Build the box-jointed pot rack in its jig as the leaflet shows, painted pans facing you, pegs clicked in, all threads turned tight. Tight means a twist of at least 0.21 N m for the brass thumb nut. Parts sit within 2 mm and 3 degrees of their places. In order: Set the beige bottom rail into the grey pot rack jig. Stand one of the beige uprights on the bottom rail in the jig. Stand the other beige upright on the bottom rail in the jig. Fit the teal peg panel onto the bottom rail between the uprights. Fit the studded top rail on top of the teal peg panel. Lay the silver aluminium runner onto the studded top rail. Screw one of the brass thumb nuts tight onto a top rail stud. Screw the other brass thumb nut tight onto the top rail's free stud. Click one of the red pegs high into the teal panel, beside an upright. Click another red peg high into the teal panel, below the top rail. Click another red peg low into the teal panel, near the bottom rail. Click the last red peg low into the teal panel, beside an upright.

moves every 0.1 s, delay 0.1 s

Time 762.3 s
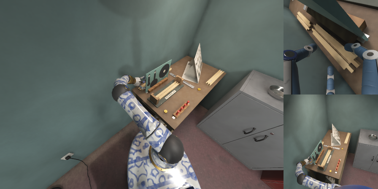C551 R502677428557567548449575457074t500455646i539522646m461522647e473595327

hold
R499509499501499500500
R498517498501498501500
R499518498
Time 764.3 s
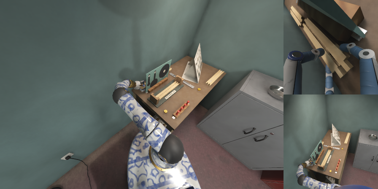C551 R501688427555567550449574456046t500477642i533512645m468512645e472602328

hold
hold
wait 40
R499493498500499500500
R496487495
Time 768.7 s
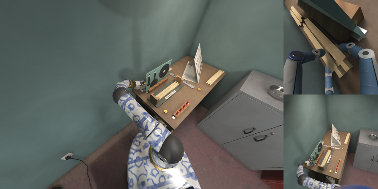C551 R501687427555567550449574456045t500477642i533511645m468511645e472602328

R489490488500498500500
R482496481500496499500
R479499477500495499500
R479499476500495500500
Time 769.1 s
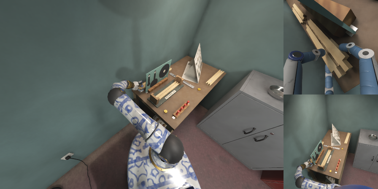C551 R496684422553567552451574454045t500477642i533511645m468511645e468597323

R479499476500495500500
R479499476500495500500
R482501479500496500500
R486504484499497500500
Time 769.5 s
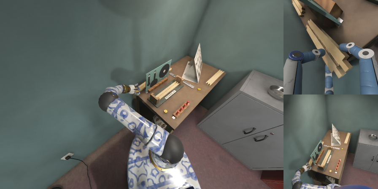C551 R487684412549567556455574451045t500477642i533511645m468511645e461592312

R491507491499498500500
R496509496500499500500i480495494m520495494
Rt500495502i486499497m514499497
Rt500485504i497505500m503506500
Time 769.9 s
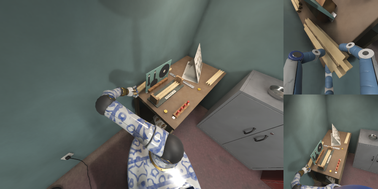C551 R482687407547567558457574449045t500477642i533511645m467511645e459593308

R501500500t500480504i505510501m494510501
Rt500484503i506511501m492509501
Ri506508501m494508501
Rt500497500i503504500m497504500
